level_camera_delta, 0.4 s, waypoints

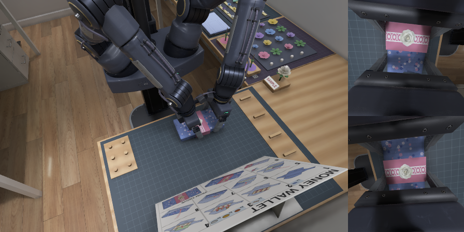R 38 673 416, 25 97 8, 31 0 -95, 101. L 104 669 439, -20 98 -7, -32 0 95, 95. Base. Camera 694, -5 82 56, 100 7 0

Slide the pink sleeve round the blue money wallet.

R500503500500500500498 L500503500500499501495 B500500500
